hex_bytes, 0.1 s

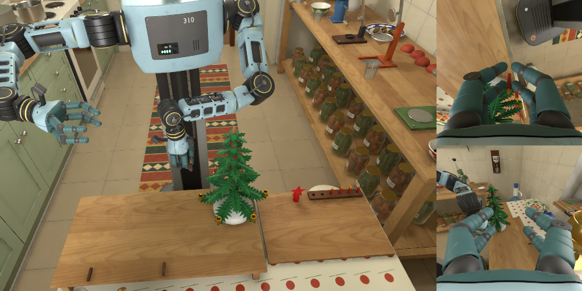R -341 469 602, 96 21 -17, -18 0 -98, 50, tips 19 -33 131, 19 33 131, -19 33 131, -19 -33 131. L -131 740 725, 11 99 2, 18 -4 98, 5, tips 19 10 131, 19 -10 131, -19 -11 131, -19 11 131. Base. Camera 948, -2 67 74, 100 2 0

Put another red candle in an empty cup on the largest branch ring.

8008008008008008008D78008008008008008008008008008008008007F57597F08167C2809F56800800800800800800800800800800800800800800800
